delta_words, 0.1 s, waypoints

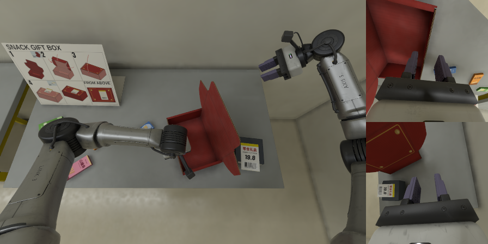R 300 472 380, -74 67 0, 0 0 100, 34. L -25 614 115, 0 100 0, -95 0 -30, 40. Head 0 69. Camera 752, 0 93 36, 100 0 0

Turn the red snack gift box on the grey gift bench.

R right 0 tipaway 0 L left 2 down 33 E499500
